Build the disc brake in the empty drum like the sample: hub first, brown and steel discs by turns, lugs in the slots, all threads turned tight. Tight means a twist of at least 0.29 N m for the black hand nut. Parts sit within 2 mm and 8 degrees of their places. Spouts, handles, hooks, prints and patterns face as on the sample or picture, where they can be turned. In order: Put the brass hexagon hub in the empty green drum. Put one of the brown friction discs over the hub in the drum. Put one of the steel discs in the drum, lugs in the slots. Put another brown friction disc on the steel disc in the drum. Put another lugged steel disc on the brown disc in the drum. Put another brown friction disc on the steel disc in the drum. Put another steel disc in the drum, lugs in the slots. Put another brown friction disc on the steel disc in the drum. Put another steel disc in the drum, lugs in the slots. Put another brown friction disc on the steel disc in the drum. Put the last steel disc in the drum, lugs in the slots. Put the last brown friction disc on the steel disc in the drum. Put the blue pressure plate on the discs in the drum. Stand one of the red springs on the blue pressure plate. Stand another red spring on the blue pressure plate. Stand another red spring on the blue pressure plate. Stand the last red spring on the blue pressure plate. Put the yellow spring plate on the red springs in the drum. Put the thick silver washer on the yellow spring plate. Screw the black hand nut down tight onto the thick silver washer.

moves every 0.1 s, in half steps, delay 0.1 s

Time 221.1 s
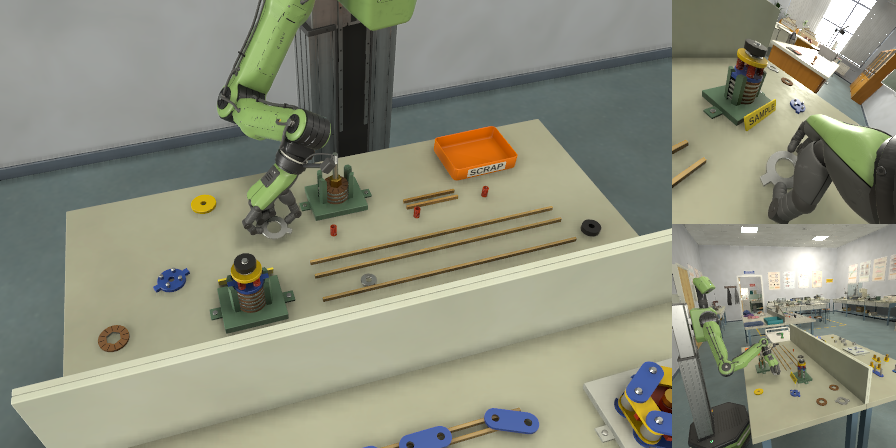C546 R466731467505599491412500453031t515516608i516578608m507545564r490543556e445706541

R500498500500500500500
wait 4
R502498498
hold
hold
R500500500
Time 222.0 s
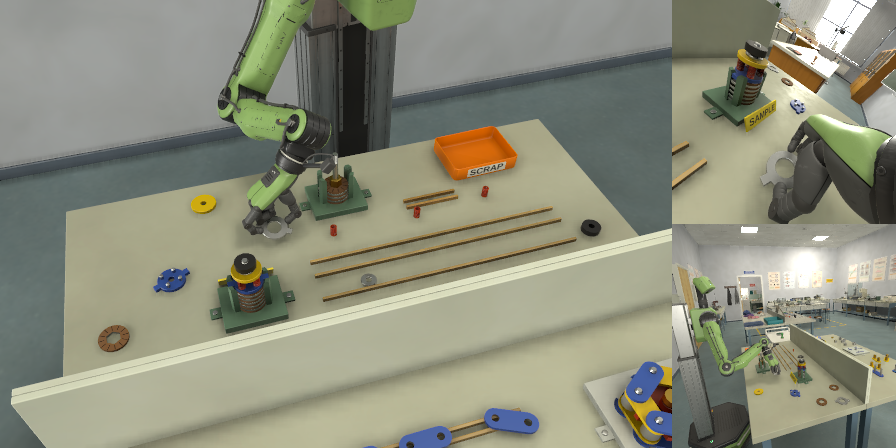C546 R466731466505599491412500453031t515516608i516578608m507545564r490543556e445706540

hold
R500502500498500500500
R500508502491504495500
R498514502483508492500
R498518502475504488500
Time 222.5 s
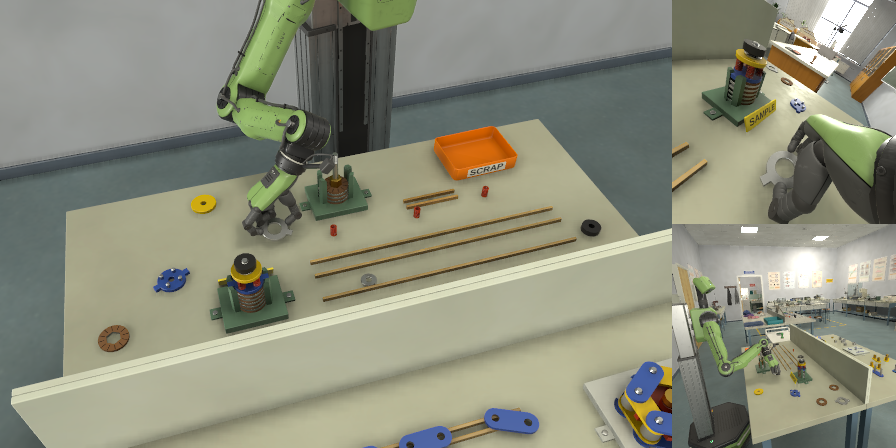C546 R466732466507599487411500455031t515516608i516578608m507545564r490543556e444706542

R498520502473500487500
R498520504477496488500
R500516502485494491500
R502514502491494495500t501504499
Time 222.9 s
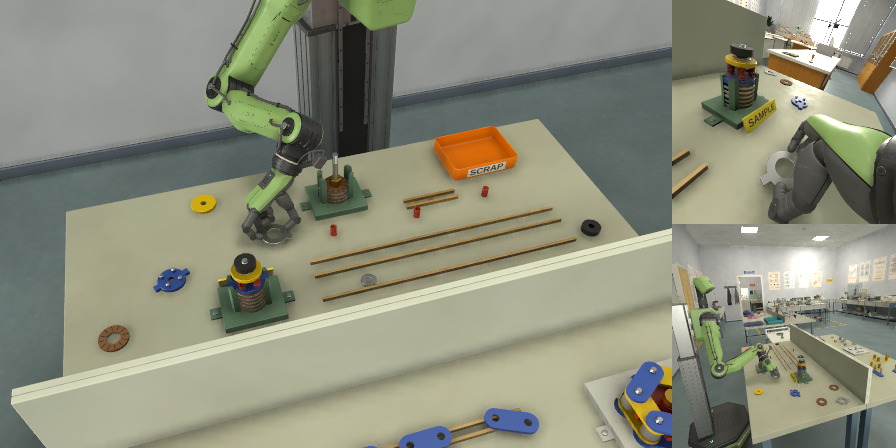C546 R466736466514595471411499455031t515516608i516578608m507545564r490543556e437704549

R502514500498494498500
hold
hold
hold
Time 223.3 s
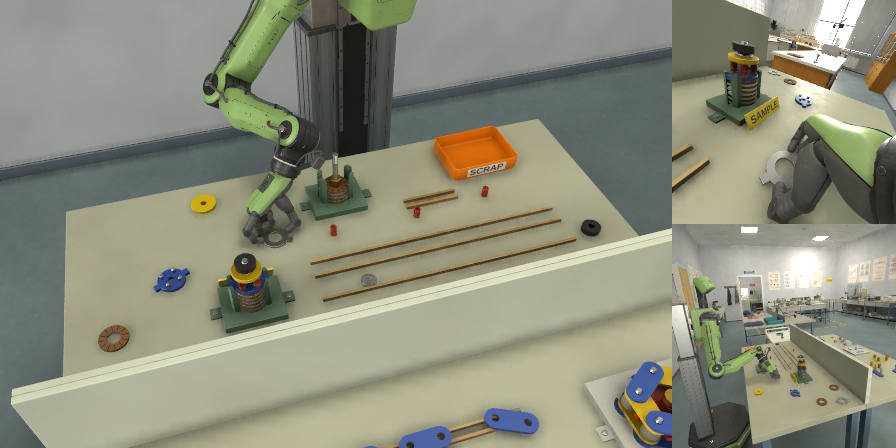C546 R466738466517594469412500452031t516515608i516578608m507545564r490543556e435704552

R500498500t500502500i500498500
R500496500500502500500t499500500i500499500
R500494500t500498502i500502501
R500492500500502500500t499497504i499503504
R500492500500504500500i499505506m500499503r500499502
R500490500500504500500t500498503m500499506r500499505
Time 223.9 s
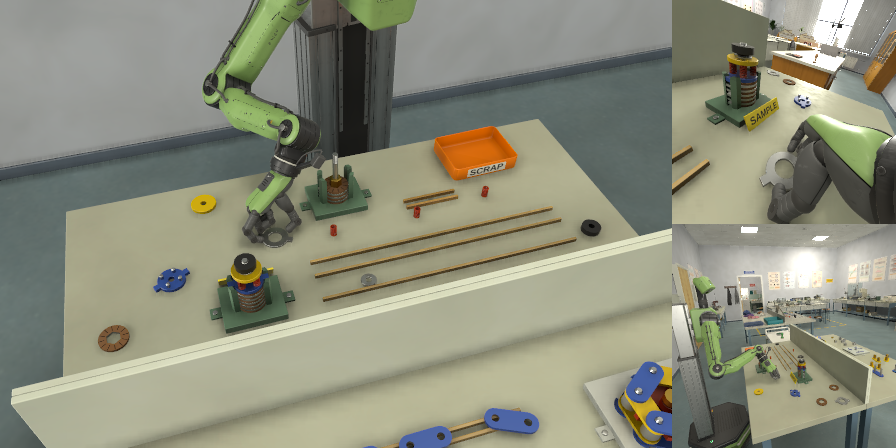C546 R466737466516594469412500453034t516514610i516580610m507545564r490543556e435704551

R500480500500508500500i500501502m500500506r500499505
R500468500500512500500t500499501m500500506r500499505
R502464500500514500500m499500505r500499504
R502470502500512500500r500499504
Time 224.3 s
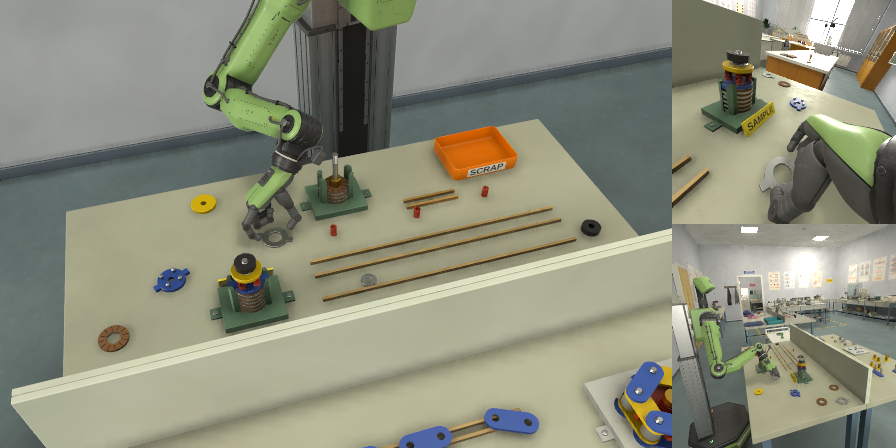C546 R466733466514594468409500458037t516512613i515583614m507544570r490542562e436703549

R500482502
hold
hold
hold
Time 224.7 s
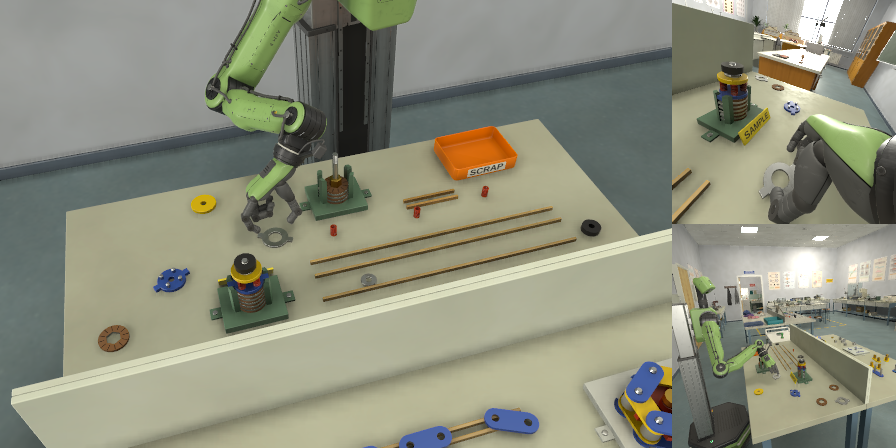C546 R466729466513594467407500463037t515511613i515583614m506544574r490541566e437703547

R500498500
R500490500e500488500
R500476500e500476500
R500464500e500462500
R500454500e500456498
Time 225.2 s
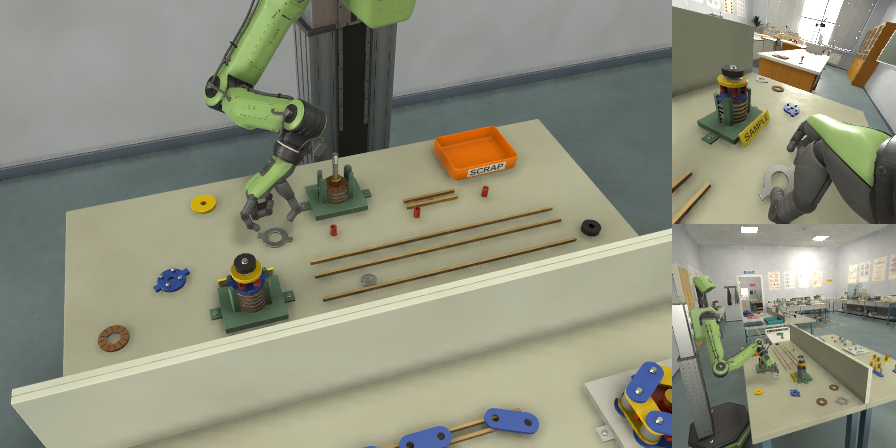C546 R466726466513594467407500463037t515511613i515583614m506544574r490541566e437701547

R500444500e500452496
R500442500e500450496
R500448500e500452498
R498450500e500452500
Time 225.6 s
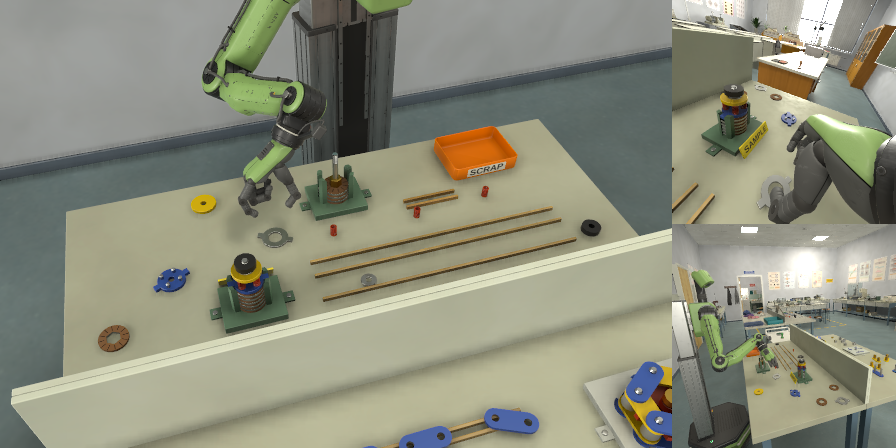C546 R466716466512594467407499463037t515511613i515583614m506544574r490541566e437692546

R498452500e500452500
R500450500e500452500
R500452500e500454500
R500450500e500452500
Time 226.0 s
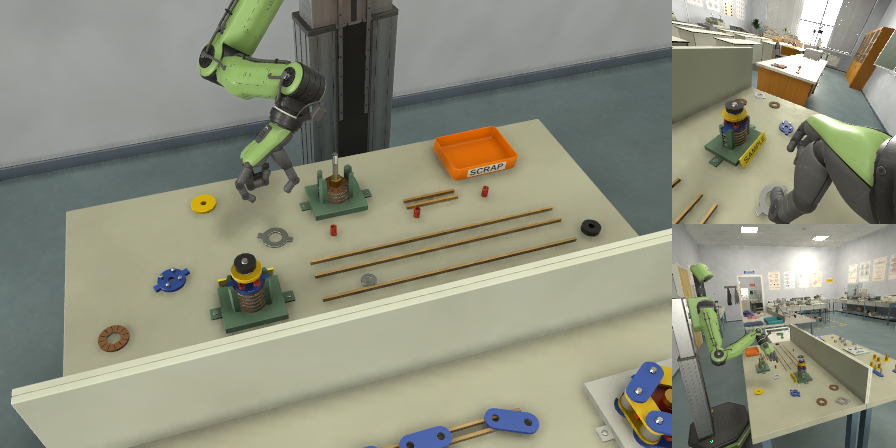C546 R466706466512594467407499463037t515511613i515583614m506544574r490541566e437682546

R500450500e500452500
R500452500e500452500
R498452500e500452500
R498452502e498452500
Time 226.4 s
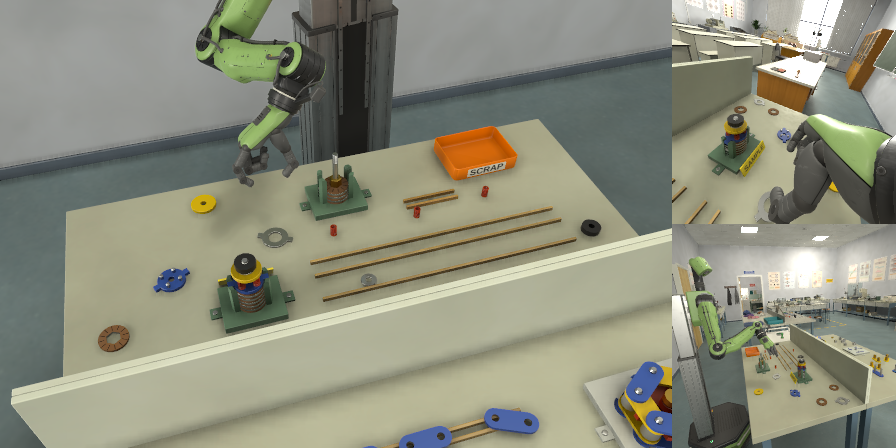C546 R466695466512594467407499463037t515511613i515583614m506544574r490541566e438672546

R500454502e498454502
R500462500e500454504
R500472500e500464504
R500484500e500480502
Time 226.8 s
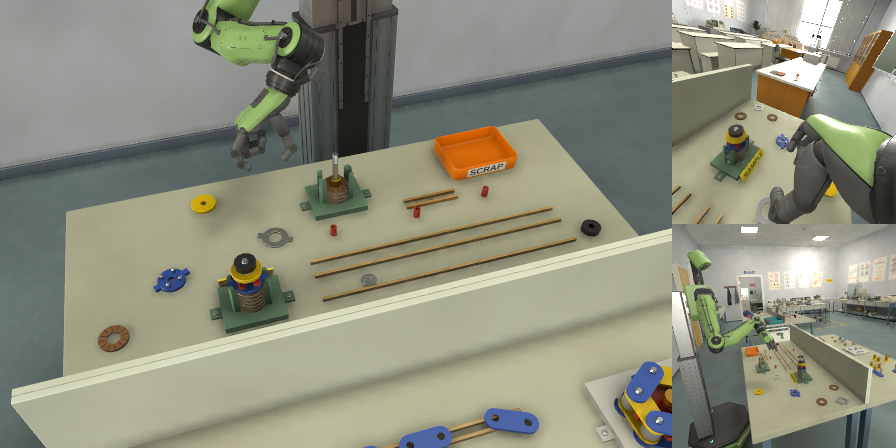C546 R466686466513594467407499463037t515511613i515583614m506544574r490541566e437662546

hold
R500500500
hold
hold
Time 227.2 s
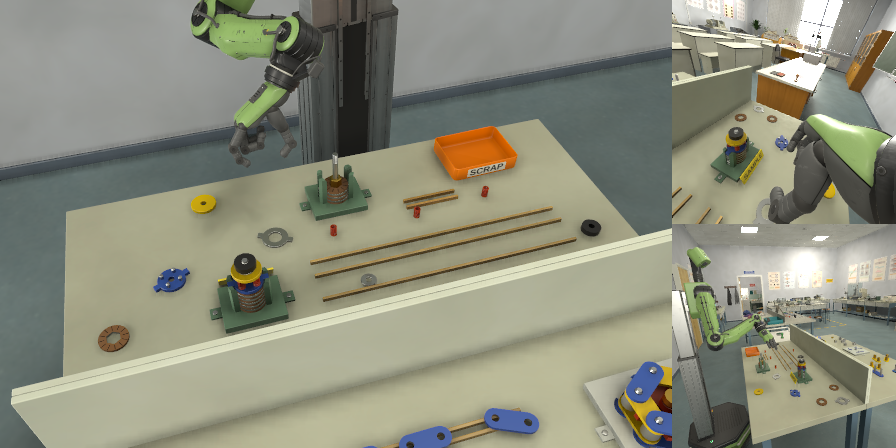C546 R466685466513594467407500463037t515511613i515583614m506544574r490541566e437659547

hold
B500500506
B500500521
R502498500 B500500540
R504498498 B500500552
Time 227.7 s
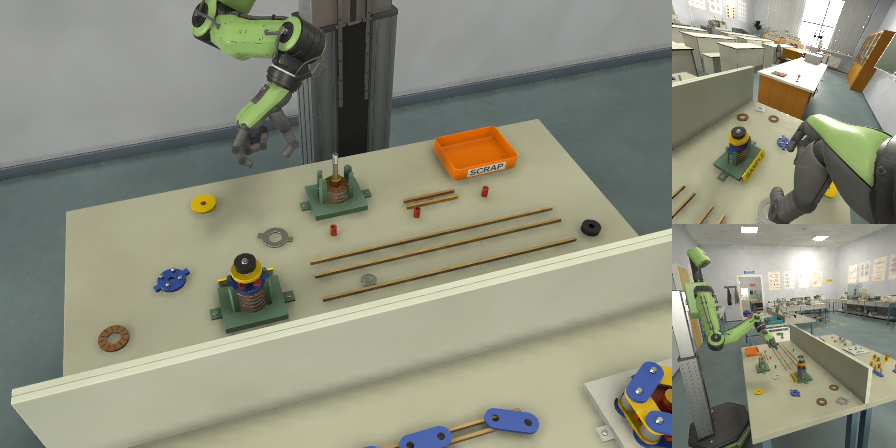C546 R468685465513594468408500461037t515511613i515583614m506544574r490541566e438659545

B500500551
R502500500 B500500540
B500500520
hold
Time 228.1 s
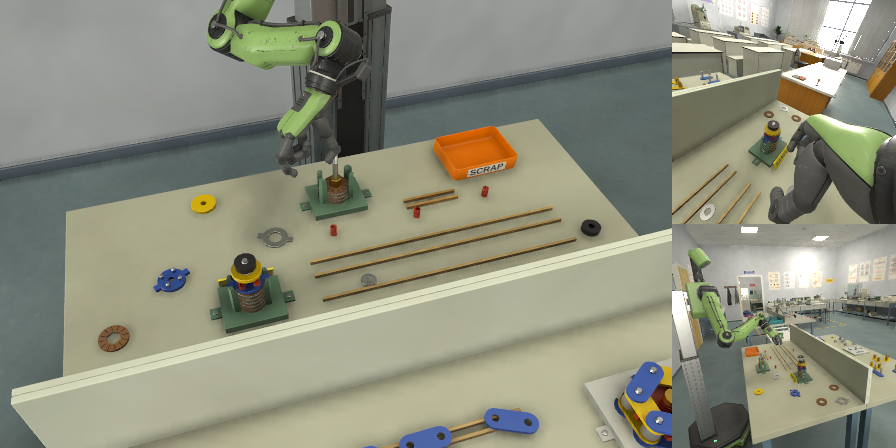C546 R489684460518594470414500449037t515511613i515583614m506544574r490541566e448659535

R496500502
hold
hold
hold
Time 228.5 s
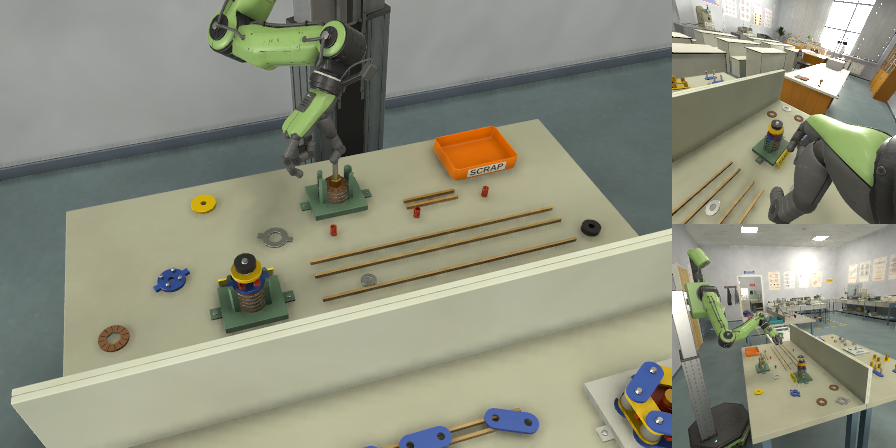C546 R489684460518594470415500448037t515511613i515583614m506544574r490541566e448659535

R494520499500496502500
R483542496500492502500
R469568495500486504500
R462584498502484504500
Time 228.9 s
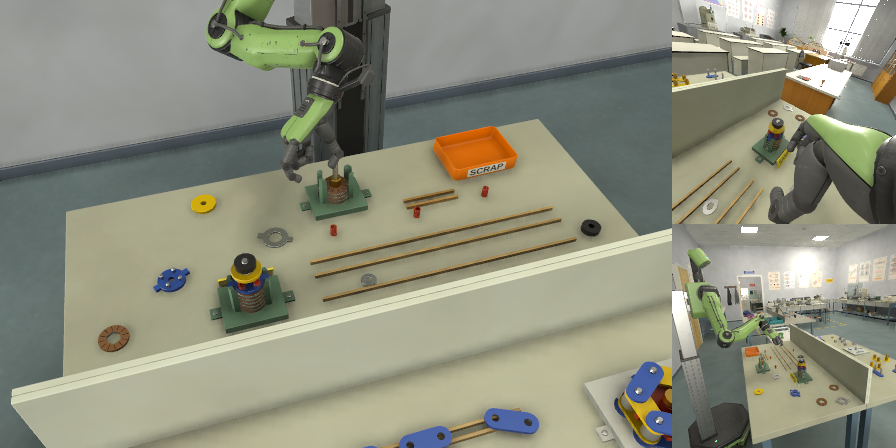C546 R488688459518594471416499446037t515511613i515583614m506544574r490541566e446659536

R454594504502480504500
R449594513502480504500
R442592522504478504500
R440588526504480502500
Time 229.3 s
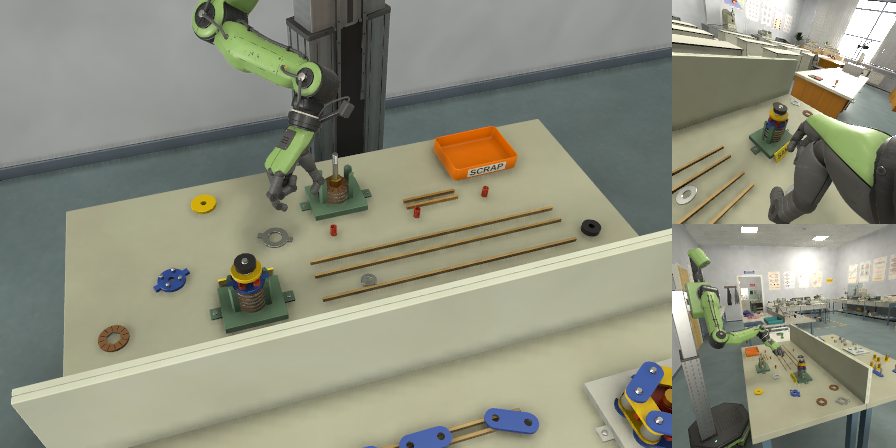C546 R479707460519595475424498435037t515511613i515583614m506544574r490541566e439656543

R441578530504480502500
R445566532504484502500
R459548528504488500500
R472532521502492500500
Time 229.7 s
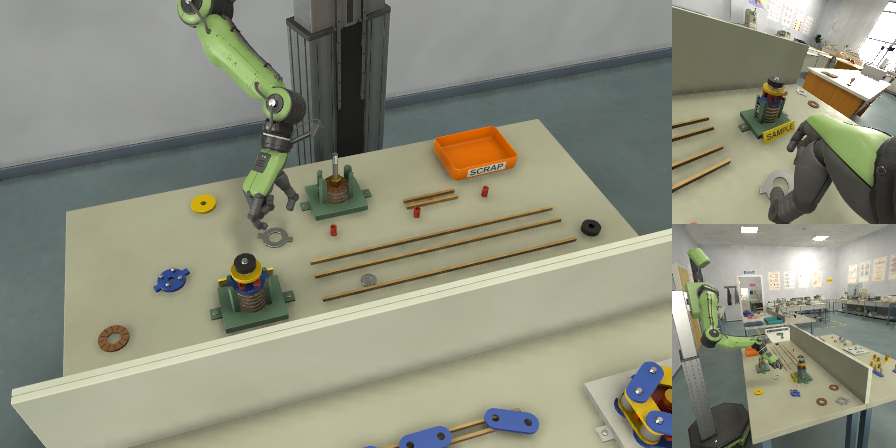C546 R467723466520596481434499425037t515511613i515583614m506544574r490541566e431651550

R487516509502494500500
hold
R500500500500500500500
hold
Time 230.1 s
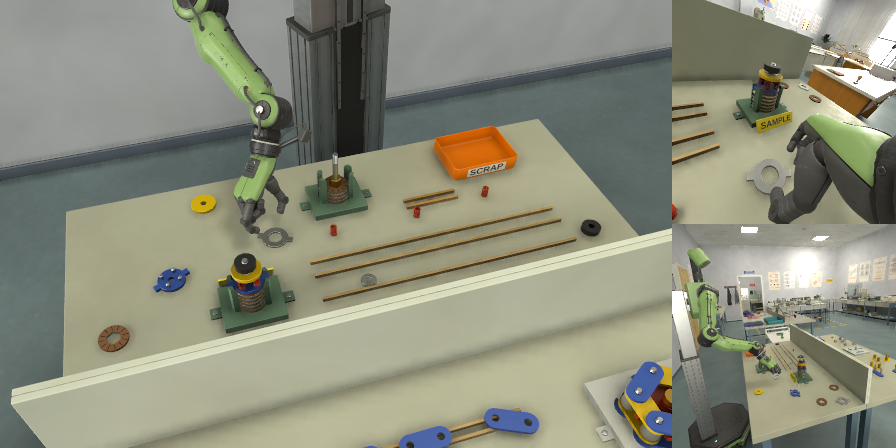C546 R463728469521596483437500422037t515511613i515583614m506544574r490541566e429650552

hold
R507508493500492500500
R513520489498484500500
R517532486500480500500
R515538488500482500500
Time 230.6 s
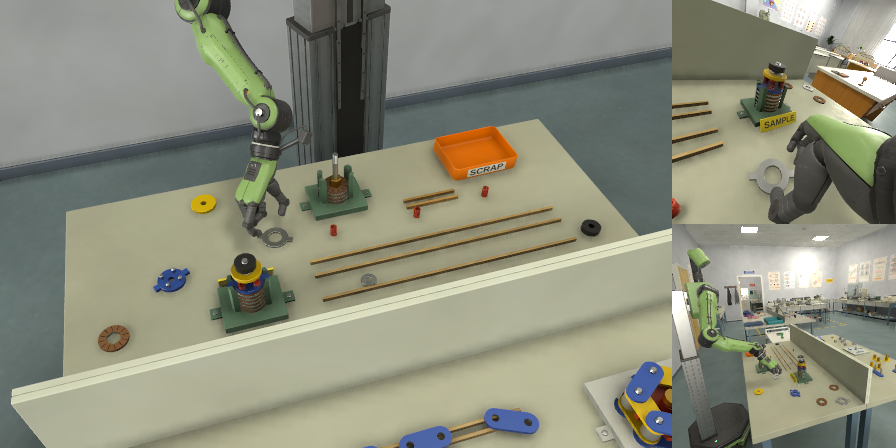C546 R464730468522596484441500419037t515511613i515583614m506544574r490541566e431651552

R509534491500488500500
R502524498500494500500
R500512500
hold
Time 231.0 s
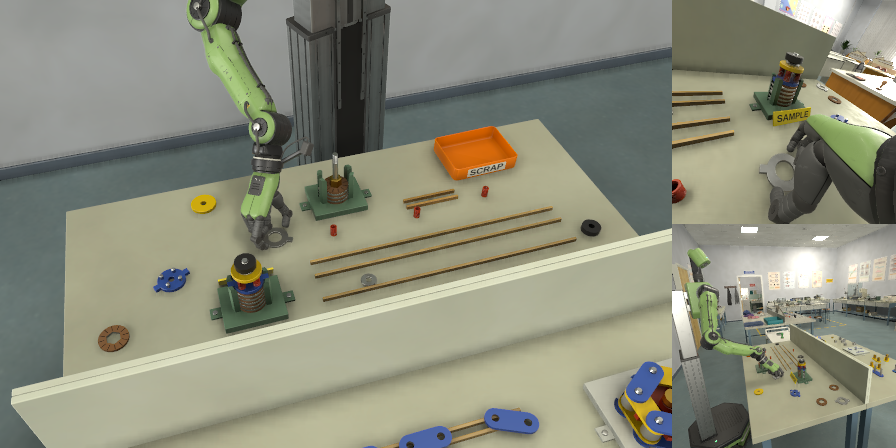C546 R466736466524596486449500414037t515511613i515583614m506544574r490541566e436656552

hold
hold
R500504498t500503496i501496494
R498508498500498500500t501504494i501495493
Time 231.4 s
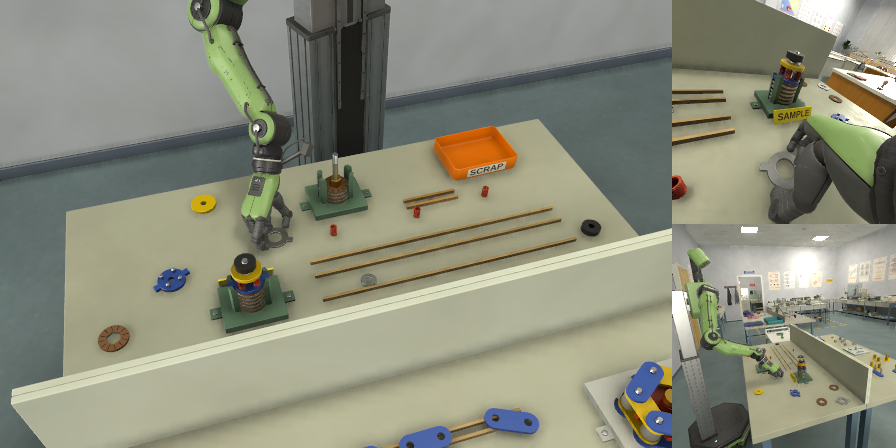C546 R467737466524596486449500414036t515512612i515582614m506544574r490541566e436656552

R498510498t501504495i501496495
R500508498t501503498i501496499
Rt499501500i500498500
Rt499504500i500496500m501500497r500500497
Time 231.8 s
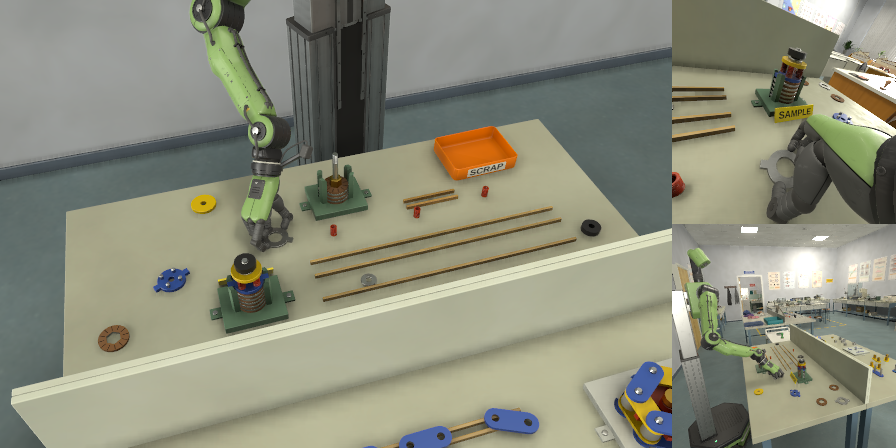C546 R467738466524596486450500413031t517515607i516579608m506544574r490541566e437657552

hold
R498502500m500500497r500500497
R498494500m500500497r500500497
R498484500500504500500
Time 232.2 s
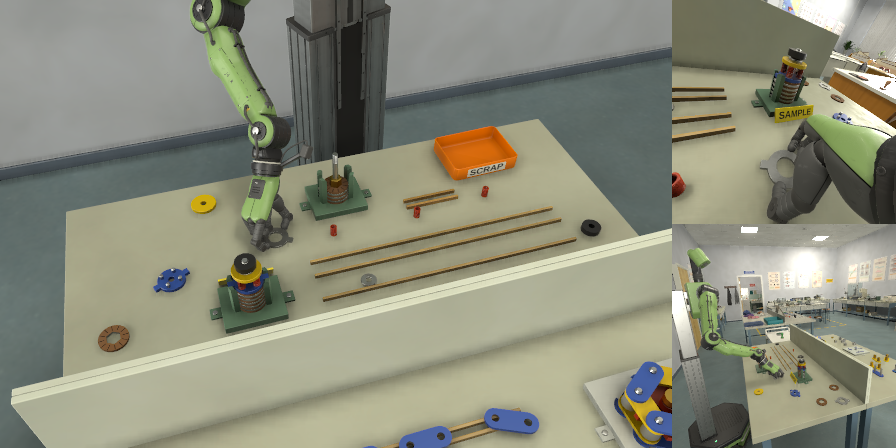C546 R466738466524596486450500413031t516516608i516579608m506544570r490541563e437657552

R500468500500512500500i501495499m500500497r500500497
R502454502500518502500
R513434511m500500497r500501497
R522420522496502502500
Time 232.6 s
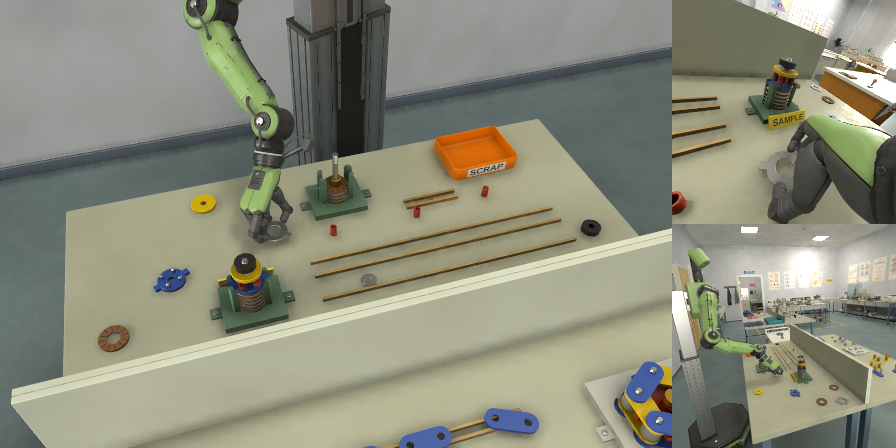C546 R466731466522596484443500418031t516516608i516578608m506544567r490541559e434655552

R534414539496490502500m500500497r500501498
R543418550498484502500
R550424557500480502500
R552430563502478500500
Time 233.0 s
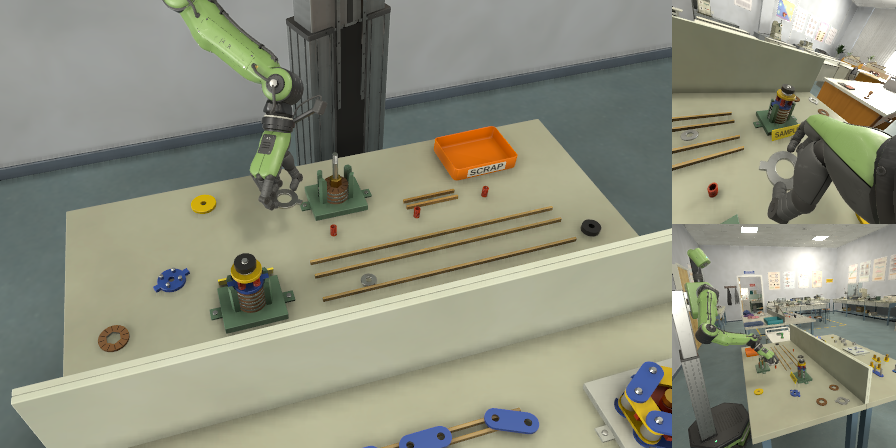C546 R474714474522596484448497414031t516516608i516578608m506544564r490542557e425644550

R551434567504474500500
R549440572504474502500
R545452572506474503500
R539470567506478503500
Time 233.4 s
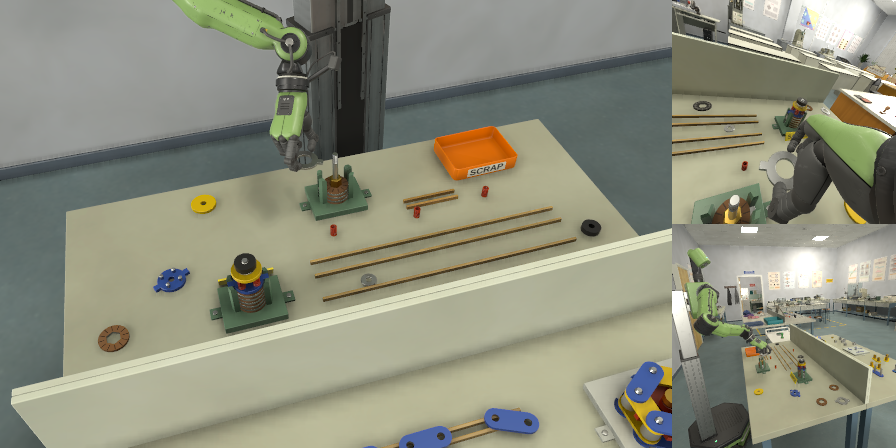C546 R484700488523597490464499407031t516516608i516578608m506544564r490542557e418631545

R525498548506486503500
R515518527504494502500
R505518512
R502508504502498500500
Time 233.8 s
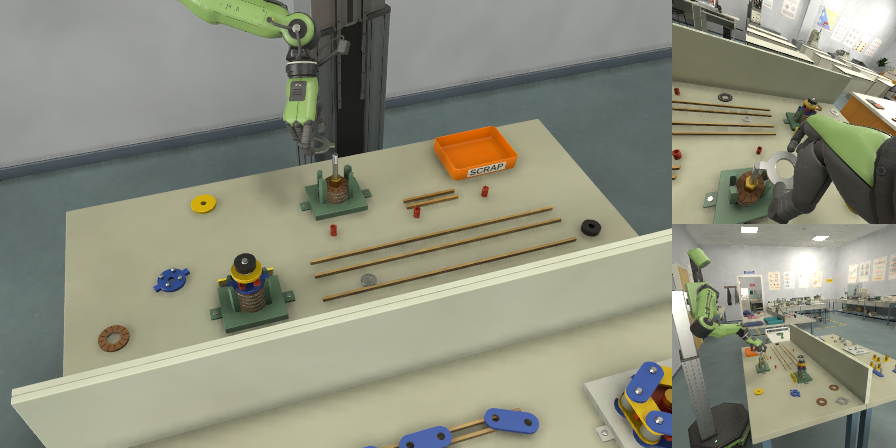C546 R489700496522597495472502404031t516516608i516578608m506544564r490542557e418634551

hold
hold
hold
hold
hold
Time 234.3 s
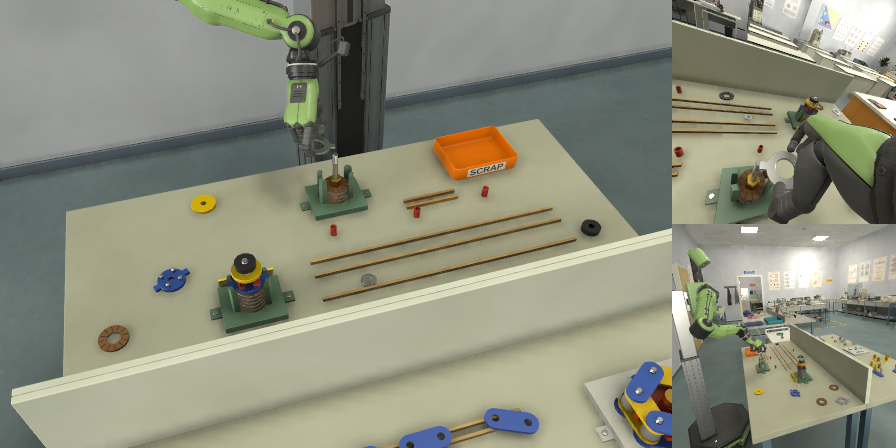C546 R489701496522597496473502404031t516516608i516578608m506544564r490542557e419635552

R492496501500508500500
R484494502502516500500
R474490505502524500500
R473490507502526500500
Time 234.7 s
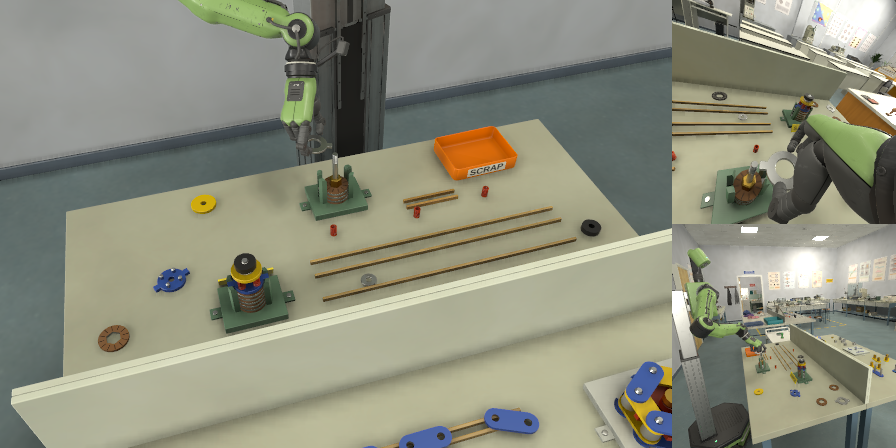C546 R487700497522597495466503406031t516516608i516578608m506544564r490542557e418634551

R476490504500524500500
R482492504500518500500
hold
hold
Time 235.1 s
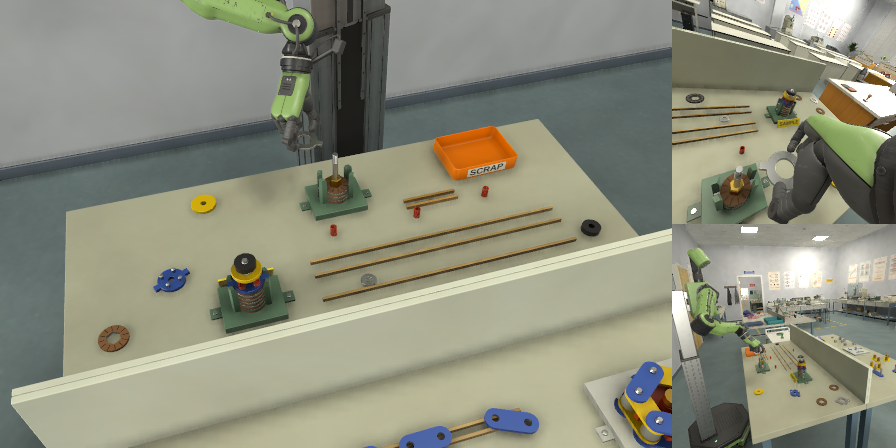C546 R482698497521597492452503412031t516516608i516578608m506544564r490542557e417630548

R500500500
hold
hold
B500500501
B500500509
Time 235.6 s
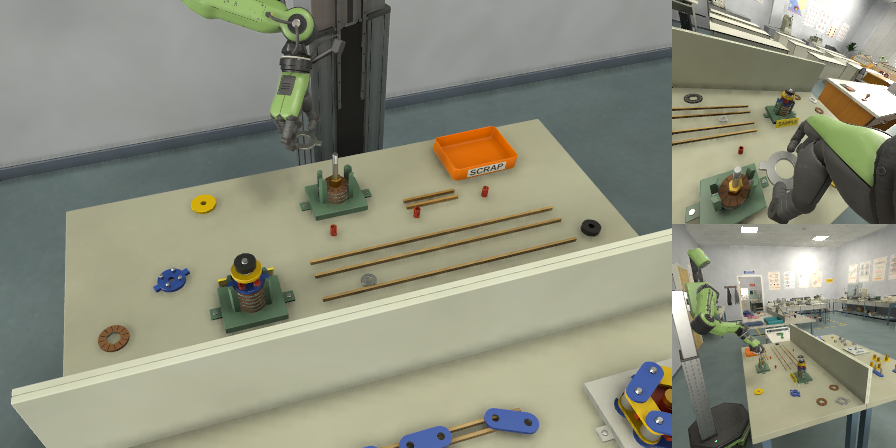C546 R482698497521597492452503412031t516516608i516578608m506544564r490542557e417629548

B500500521
B500500529
B500500522
hold
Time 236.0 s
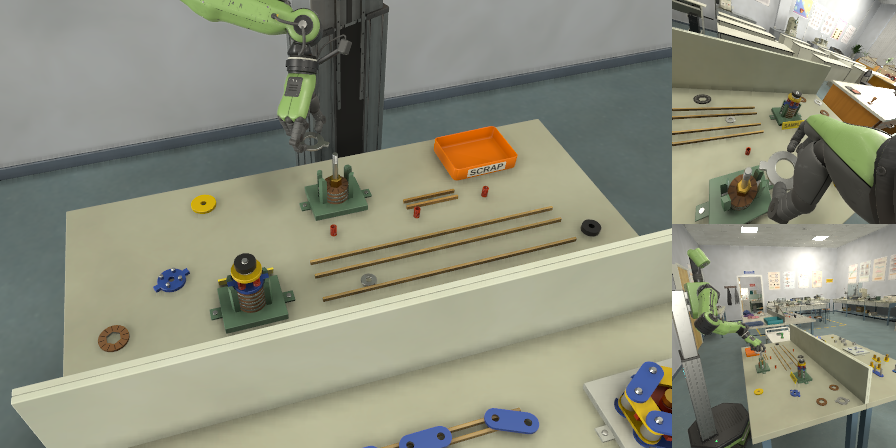C546 R487698496521597493456503410031t516516608i516578608m506544564r490542557e420629543

hold
hold
hold
hold
